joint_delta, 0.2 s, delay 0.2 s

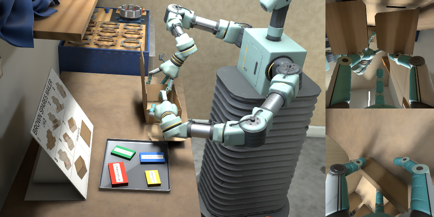R joints 102 26 -102 122 -147 103 74, 509 -88 906, 51 -5 -86, -85 13 -51, 72, tips 0 -44 147, 38 22 147, -38 21 147. L joints 76 48 -86 78 -33 73 6, 538 120 954, -7 -99 -14, 86 2 -51, 50, tips 0 33 146, 29 -16 147, -28 -16 147. Torso joints 272. Base. Camera 922 1489 1787, -24 -82 -52, -97 23 8

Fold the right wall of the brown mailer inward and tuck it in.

R532497471542460510483497t500500500i499500500m504499499 L489497499492500502490510t500506501i510503501m500500500 B500500500
